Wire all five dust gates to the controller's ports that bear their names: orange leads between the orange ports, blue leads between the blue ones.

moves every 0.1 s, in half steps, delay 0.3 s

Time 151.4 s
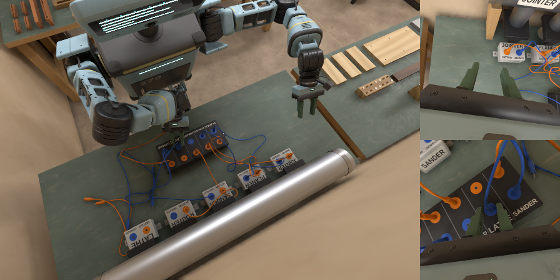C567 R468720336504580440400500493027e436627316 L603685355517578440404500472044e582647465

R498462519
R497442520502500501503
R493426509507500501500e458444498
R488422493517500501506e421440482
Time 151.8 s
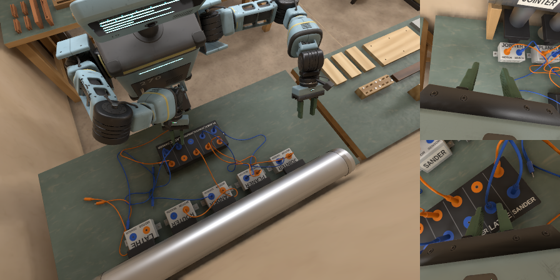C567 R468718338504580441400500493027e436626316 L603685355517578440404500472044e582647465

R476440472533500503500e377452463
R465462450549500505506e339482449
R456482439563500503500e320512452
R453492433570500504504
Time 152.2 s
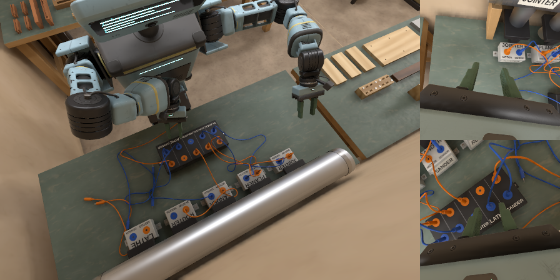C567 R465701337503588452400499493036e419613313 L603685355517578440404500472044e582647465

R448498430578500504500
R445500427582498505500
R445502427580498504500
R448502430576498503500
